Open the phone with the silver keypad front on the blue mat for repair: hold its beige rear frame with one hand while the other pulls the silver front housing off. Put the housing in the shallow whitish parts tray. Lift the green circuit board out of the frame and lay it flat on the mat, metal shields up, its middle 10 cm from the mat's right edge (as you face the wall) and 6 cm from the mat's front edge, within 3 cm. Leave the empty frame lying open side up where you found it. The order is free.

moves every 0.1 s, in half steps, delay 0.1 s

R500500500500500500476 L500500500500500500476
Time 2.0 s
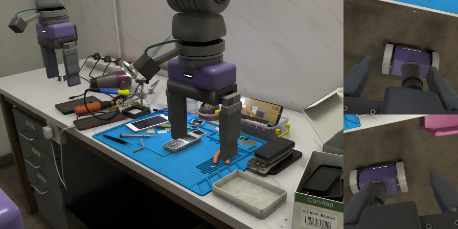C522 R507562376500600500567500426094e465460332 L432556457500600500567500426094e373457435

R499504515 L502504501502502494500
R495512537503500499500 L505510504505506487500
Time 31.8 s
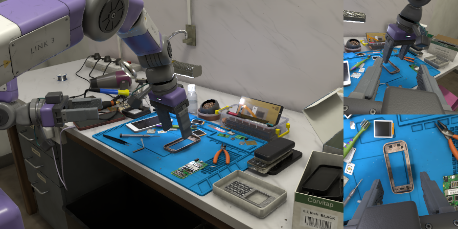C522 R497598470518597517567500426064e466506397 L450577465600500504504500400060e390503470

R465444443493500508500e507428456
R470452449494500506500e504442461
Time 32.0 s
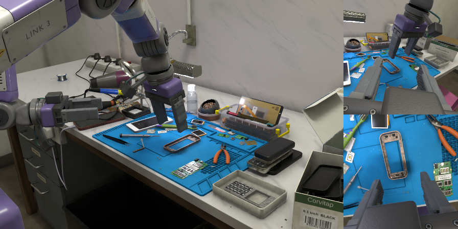C522 R493591464516598515567500426071e467497392 L450577465600500504504500400060e390503470

R478462462494500504500e500456470
R484476473496500505500e501472479
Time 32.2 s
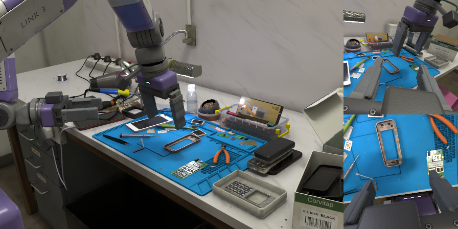C522 R490585458514598513567500426094e467490388 L450577465600500504504500400060e390503470

R492486487
hold
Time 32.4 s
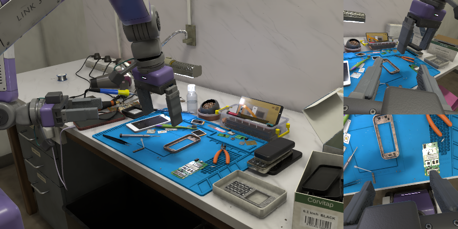C522 R488582455512599511567500426094e467487385 L450577465600500504504500400060e390503470

hold
R500502500
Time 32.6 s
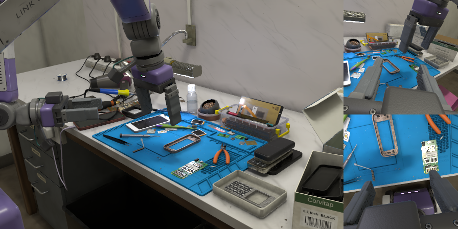C522 R488582455512599511567500426094e467486385 L450577465600500504504500400060e390503470

hold
hold
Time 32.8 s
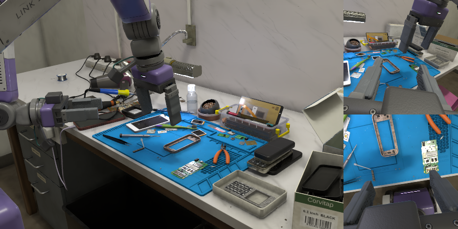C522 R488582455511599511567500426094e467486385 L450577465600500504504500400060e390503470

hold
hold
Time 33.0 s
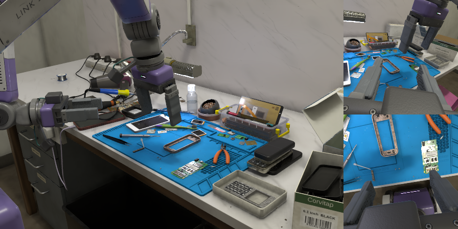C522 R488582455511599511567500426094e467486385 L450577465600500504504500400060e390503470

hold
hold
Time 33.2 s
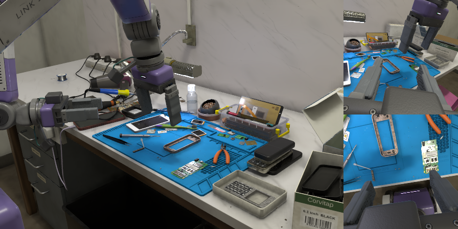C522 R488582455511599511567500426094e467486385 L450577465600500504504500400060e390503470

done
